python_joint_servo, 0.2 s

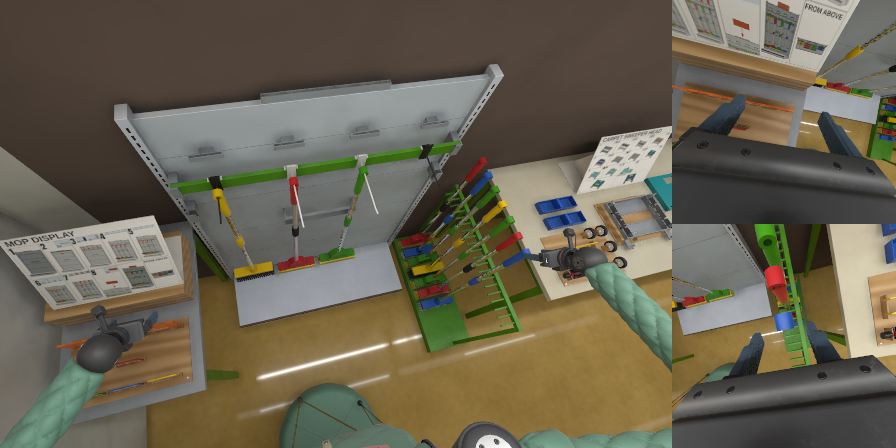R joints 66 109 -88 104 95 -42 -4, 489 -851 266, 43 -2 -90, -5 -100 0, 60. L joints 76 90 -90 128 60 -55 44, 622 502 291, 51 -2 -86, -5 -100 0, 102. Torso joints 859. Base. Camera 339 67 1355, 37 -20 -91, -28 -95 9
right.servo_j([1.146, 1.910, -1.533, 1.821, 1.651, -0.741, -0.068])
right.gripper.move(0.060)
left.servo_j([1.319, 1.570, -1.562, 2.228, 1.047, -0.967, 0.774])
left.gripper.move(0.102)
torso.move(0.859)
base.move(0.000, 0.000, 0.000)

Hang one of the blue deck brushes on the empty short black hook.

left.servo_j([1.319, 1.570, -1.563, 2.228, 1.046, -0.966, 0.774])
